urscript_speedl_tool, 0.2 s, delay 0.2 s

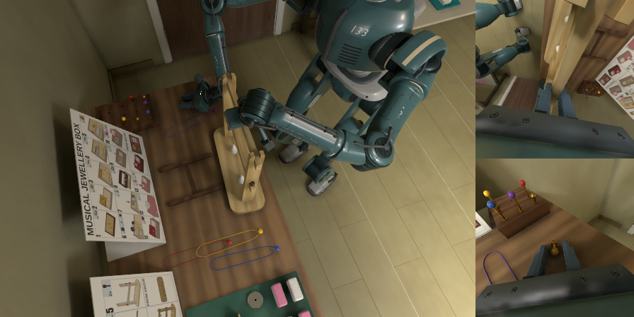R -232 1083 781, -85 50 17, 19 -1 98, 30. L 1 770 491, -15 90 41, -95 -3 -30, 14. Base. Camera 1097, -1 90 44, 100 2 0

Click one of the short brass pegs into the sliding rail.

speedl(in_tool([0.000, 0.000, 0.000, -0.01, -0.03, -0.01]), a=5) # right
rq_move(255) # right
speedl(in_tool([0.000, 0.000, 0.000, 0.00, 0.00, 0.00]), a=5) # left
rq_move(254) # left
set_base([0.000, 0.000, 0.00])
